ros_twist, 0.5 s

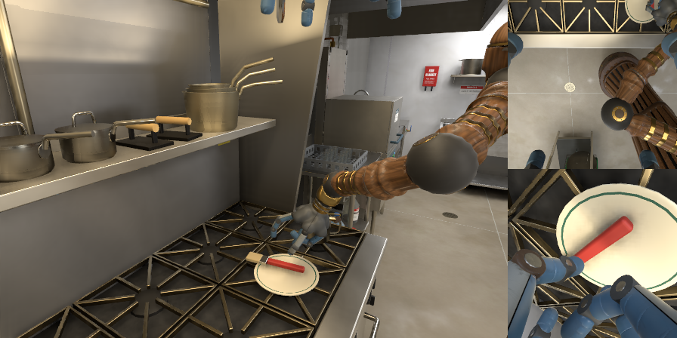R 571 -494 1042, 37 -26 -89, 57 82 0, 35, tips 0 -27 179, -25 0 125, 0 27 179, -80 0 179. L 668 -119 1731, 0 0 -100, 0 -100 0, 195, tips 0 110 179, 110 0 179, 0 -110 179, -110 0 179. Camera 917 374 1629, -22 -93 -31, -97 23 0

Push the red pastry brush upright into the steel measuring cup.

right_twist: {linear: {x: -0.011, y: 0.007, z: -0.010}, angular: {x: -0.03, y: -0.03, z: 0.01}}
right_gripper: {position: 0.035}
right_thumb: {thumb_x: 0.000, thumb_y: 0.000, thumb_z: 0.000}
right_index: {index_x: 0.000, index_y: 0.000, index_z: 0.000}
right_middle: {middle_x: 0.000, middle_y: 0.000, middle_z: 0.000}
right_ring: {ring_x: 0.000, ring_y: 0.000, ring_z: 0.000}
left_twist: {linear: {x: 0.001, y: -0.002, z: -0.001}, angular: {x: 0.00, y: 0.00, z: 0.00}}
left_gripper: {position: 0.195}
left_thumb: {thumb_x: 0.000, thumb_y: 0.000, thumb_z: 0.000}
left_index: {index_x: 0.000, index_y: 0.000, index_z: 0.000}
left_middle: {middle_x: 0.000, middle_y: 0.000, middle_z: 0.000}
left_ring: {ring_x: 0.000, ring_y: 0.000, ring_z: 0.000}
